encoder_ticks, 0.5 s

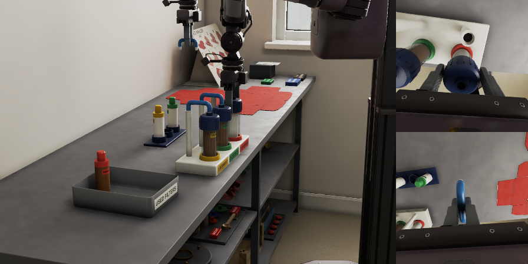R joints 133 43 -142 84 -73 32 -41, 539 -364 301, 0 0 -100, -30 -95 0, 11. L joints 102 6 -114 104 -65 6 -9, 378 -27 141, 0 0 -100, -28 -96 0, 65. Torso joints 750. Base. Camera 375 1831 582, 6 -96 -27, -100 -6 -1
3558,2538,432,3001,1213,2407,1581,11,3203,2112,751,3229,1305,2114,1945,65,750,0,0,2048

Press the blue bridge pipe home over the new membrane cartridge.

3559,2538,432,3001,1212,2408,1581,0,3158,2129,796,3222,1254,2082,2622,65,749,0,0,2048
